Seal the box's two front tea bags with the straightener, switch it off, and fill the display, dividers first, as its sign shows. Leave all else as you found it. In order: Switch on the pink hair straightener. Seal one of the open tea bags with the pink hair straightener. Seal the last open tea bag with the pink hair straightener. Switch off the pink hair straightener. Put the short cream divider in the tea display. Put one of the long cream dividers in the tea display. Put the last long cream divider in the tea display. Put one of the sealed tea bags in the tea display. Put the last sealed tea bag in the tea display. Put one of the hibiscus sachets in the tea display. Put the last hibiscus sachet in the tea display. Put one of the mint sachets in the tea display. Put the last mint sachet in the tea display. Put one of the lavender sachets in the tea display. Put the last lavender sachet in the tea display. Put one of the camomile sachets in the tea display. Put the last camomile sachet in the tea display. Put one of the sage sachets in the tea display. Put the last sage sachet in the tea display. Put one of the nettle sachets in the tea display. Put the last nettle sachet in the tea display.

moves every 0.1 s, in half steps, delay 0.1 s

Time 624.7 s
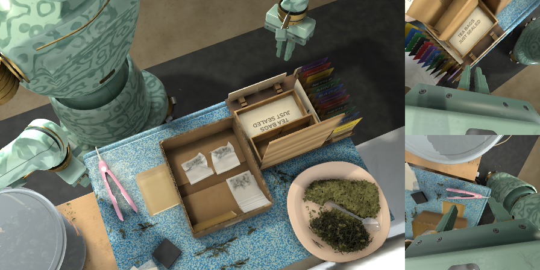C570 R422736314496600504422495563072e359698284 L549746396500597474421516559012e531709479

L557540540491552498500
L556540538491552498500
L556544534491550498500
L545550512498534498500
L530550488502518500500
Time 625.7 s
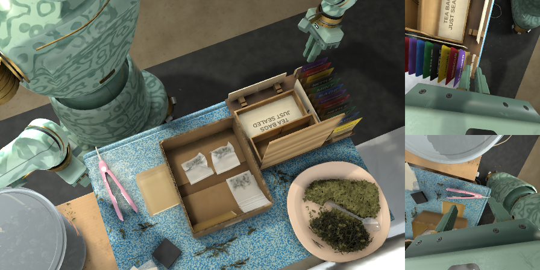C570 R422736314496600504422495563072e359698284 L568764405484595472463521590012e532717477

hold
hold
L499518496502500500500
L497536494504500501500
L497542493509500504500
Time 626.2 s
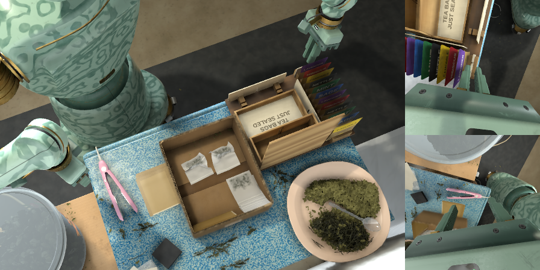C570 R422736314496600504422495563072e359698284 L568767405483595474463519591012e532718476

L497536493513500506500
L499530496522500508500
L502520498529500511488
L502510498520500506500
L498504500
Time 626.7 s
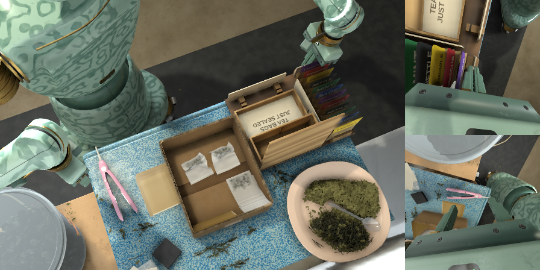C570 R422736314496600504422495563072e359698284 L568773403476597490462500593001e535720466

hold
L498496502500500500500
L497458505
L490418502500498500500
L467414490500490500500
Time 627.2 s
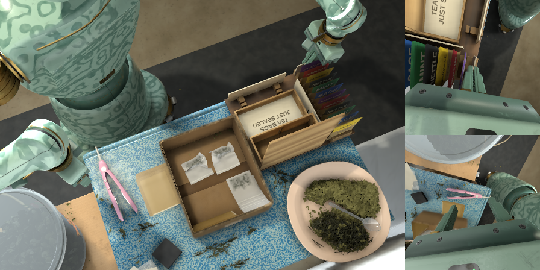C570 R422736314496600504422494563072e359698284 L568767403476597491462499592001e535718465

L442438473500478500500
R500502500 L424466454500464500500
L419482440500454502500
L434490433500446502500
L456492431498438502500
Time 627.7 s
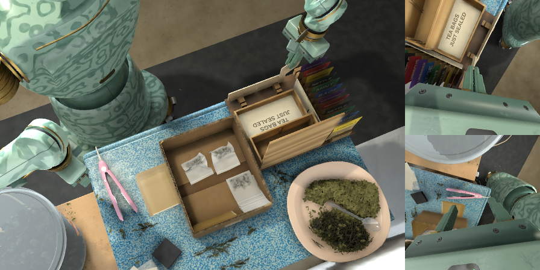C570 R422736314496600504422494563072e359698284 L551754391482597484432500574001e535712467

L474496432498436500500e507488472
L485496436498436500500
L492494436500436500500
L492496438500438500500
L494496438498438500500
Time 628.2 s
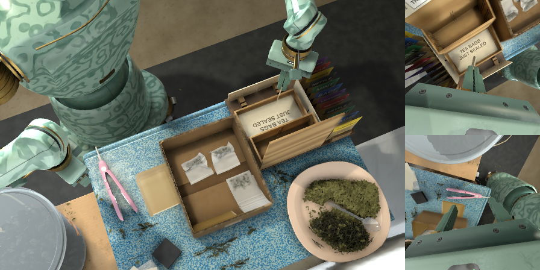C570 R422736314496600504422494563072e359698284 L547753373494597476403500524001e537709457

L496496438498436500500
L501500431500436500500
L507506423500438500500
L517514421500450500500
L523516430500464498500
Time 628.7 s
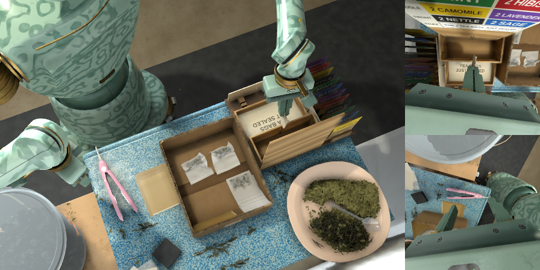C570 R422736314496600504422495563072e359698284 L547753356507597476404500473001e538707444

L514512459498480498500
L506506487
hold
hold
hold
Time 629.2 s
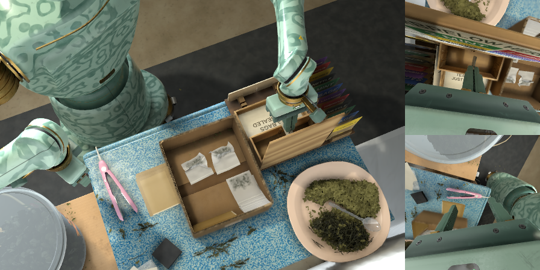C570 R422736314496600504422495563072e359698284 L550755349510597476408500461001e537707434

L505512493
L509524486
L508532486500498500500
L503538495
R500502500 L500556500
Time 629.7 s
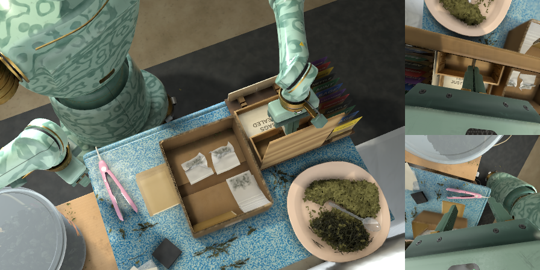C570 R422736314496600504422495563072e359698284 L552758346511597476408501461002e536708431

L499574504
L499588504
L506506497500500502500
hold
L507496495500500498500
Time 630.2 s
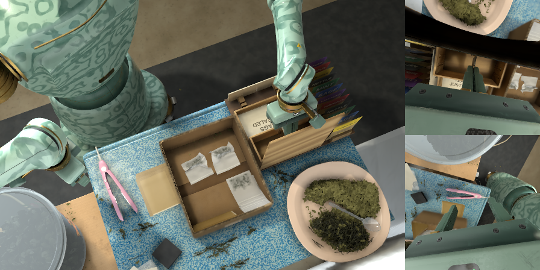C570 R421736314496600504422495563072e359698284 L552760346512596475408501460002e536710432

hold
L505498495498500498500
hold
L499496504498500498500
L499492504494500499500
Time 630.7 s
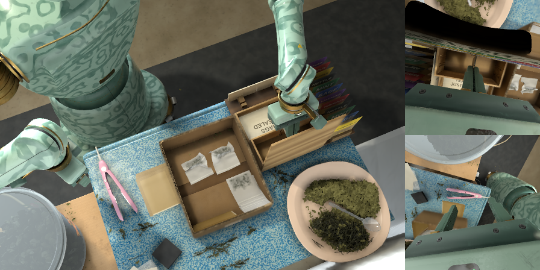C570 R422736314496600504422495563072e359698284 L553759345513596474408501461002e536710432

L499488506489500496500
L499488506480500492500
L501492504476502492500
L500496500483502495500
hold
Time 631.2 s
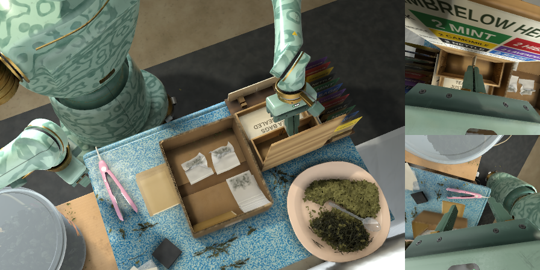C570 R422736314496600504422495563072e359698284 L553756346517590460408500461002e538712440

hold
hold
hold
L499502496502498500500
L498504492
L498504492
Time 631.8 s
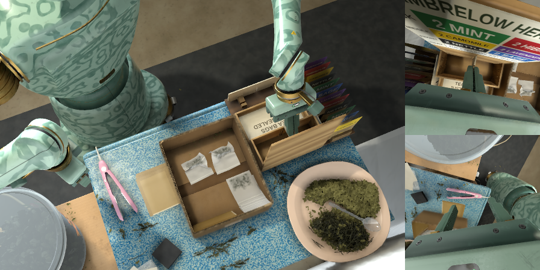C570 R422736314496600504422495563072e359698284 L553756345518590460408501460002e537712440

L500504498
L500510502
L498516502
L500518502
L500518500
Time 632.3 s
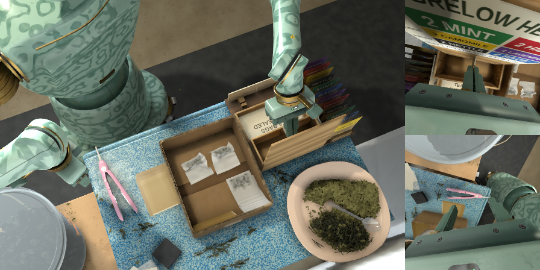C570 R422736314496600504422495563072e359698284 L553759345518590460408501460002e537713439

hold
L498506500
hold
hold
L498516502
L498530502500498500500
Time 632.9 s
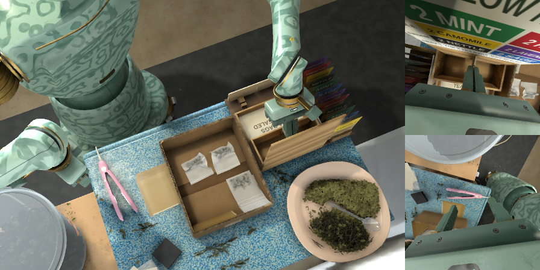C570 R422736314496600504422495563072e359698284 L552761345518590460408501460002e537715439

L498542502
L498544502
L498542502
L500534502
L500520500
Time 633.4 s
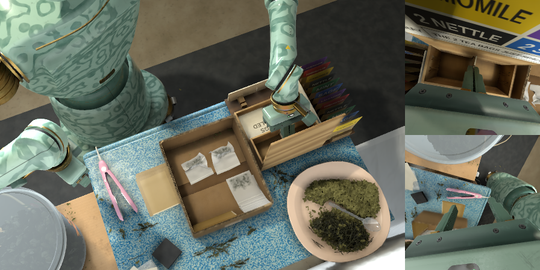C570 R422736314496600504422495563072e359698284 L553772345518590460409501459002e537720440

hold
hold
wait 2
L498500500500500500511
hold
hold
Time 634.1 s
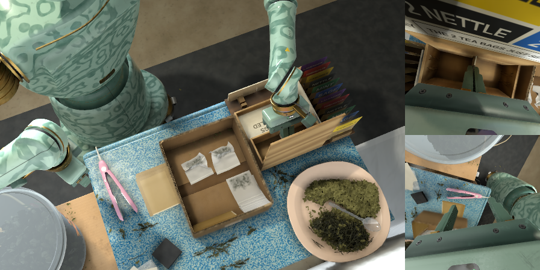C570 R422736314496600504422495563072e359698284 L552772345518590460409501459013e537720439

hold
L500498502
L498484502
L494466509
L483454536502502500500
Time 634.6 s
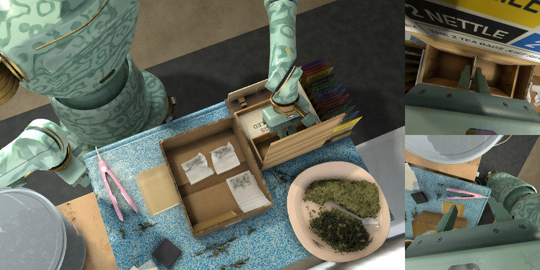C570 R422736314496600504422494563072e359698284 L552770345518590460409501460013e537718440

L469452563506506499500
L457464572519520492500e504460542
L451480562532534488503
L454492548540542486500
L459498539540546486500
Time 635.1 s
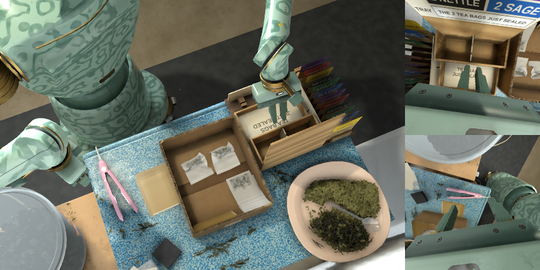C570 R422736314496600504422495563072e359698284 L544760359518593469404510473016e538711448

L462500534540546484500
L461500532542546484500
L463500530542546484500
L465500529542546486500
L465498529542544486500
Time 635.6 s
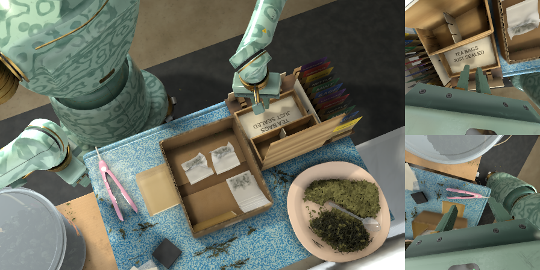C570 R422736314496600504422494563072e359698284 L533760368526597498407526525016e537703438

L465496529540544484500
L465496529540544484500
L467496529540544484500
L468496526540544484500
L468496526540544486500
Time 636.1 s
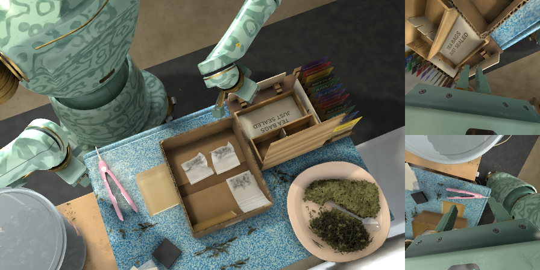C570 R422736314496600504422494563072e359698284 L525758375541590517426522564016e535697429

L468500526540544486500
L470508524538542486500
L481528520528532488500
L493546516517520493500
L500536510507510497500
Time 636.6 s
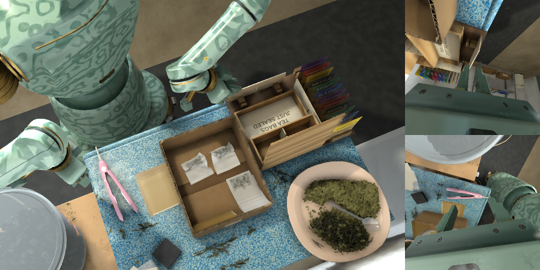C570 R422736314496600504422495563072e359698284 L517762381561575526460501591016e530694415

L499516504
L498502500
hold
hold
hold
L502518502500498500500e505520503
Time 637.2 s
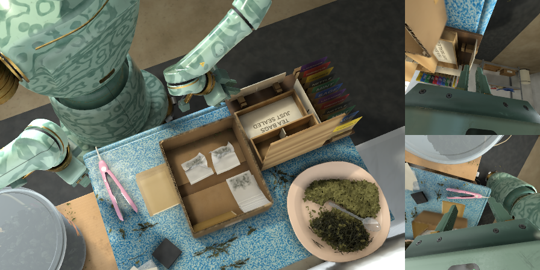C570 R422736314496600504422495563072e359698284 L517765382562574526462500593016e530695415

L504532501
L506536501
L504528499498500500484
L502516500
hold
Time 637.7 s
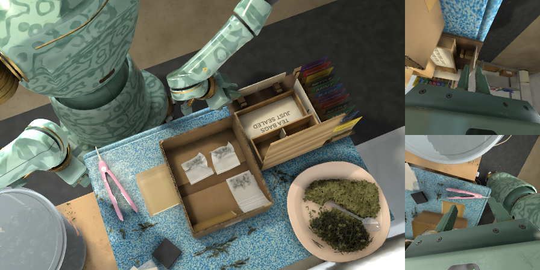C570 R422736314496600504422494563072e359698284 L518771382562574526461500592002e531701415

hold
L498498502
L498462502
L500422498
L505408485e492432510
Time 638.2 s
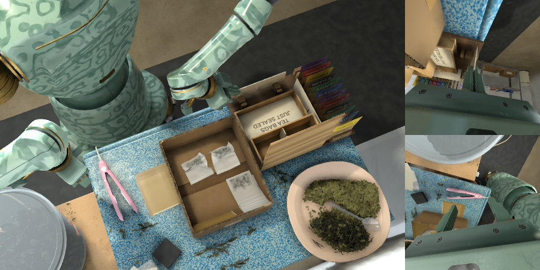C570 R422736314496600504422494563072e359698284 L519768382562574526461500592001e531699416

L515422464e488448500
L529456437502498500500e482466479
L537484415
L541500405
L542504402
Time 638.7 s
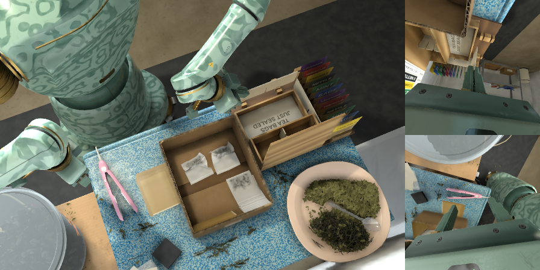C570 R422736314496600504422495563072e359698284 L524752369561574527460500592001e527688413

L544502402498500498500
L543502404
L540502411
L536502422e468550451
L523504449
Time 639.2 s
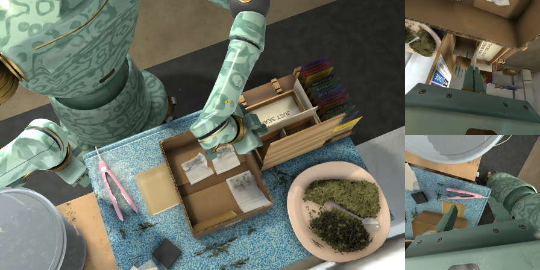C570 R422736314496600504422495563072e359698284 L535752344561574528459499591001e520698398

L511504473
L504502491
hold
hold
hold
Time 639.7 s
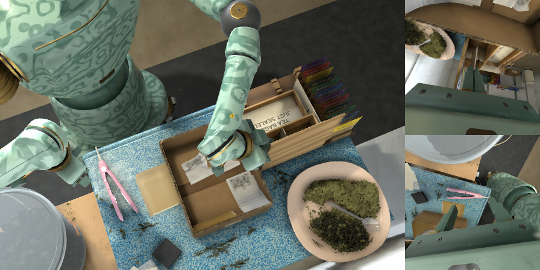C570 R422736314496600504422495563072e359698284 L538752337561574527460500592001e516703394

hold
L500508502
L500518502500500498500
L500526502
L500530500
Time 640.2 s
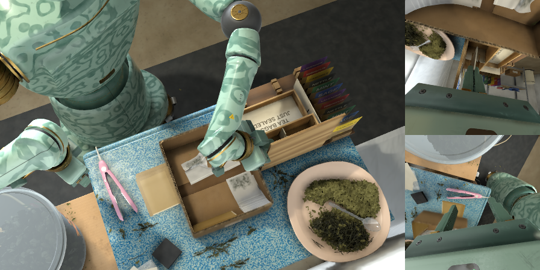C570 R422736314496600504422494563072e359698284 L539755337562574527460500592001e516705394

L500534500
L498536500
L498542502
L500546502
L500542500
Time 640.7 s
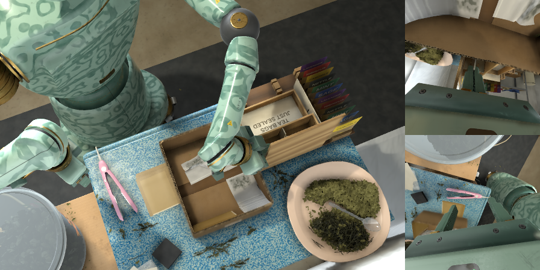C570 R422736314496600504422495563072e359698284 L539765337562573527460500592001e516712393

L500534500
L498520500
hold
hold
hold
L498504502500500500512
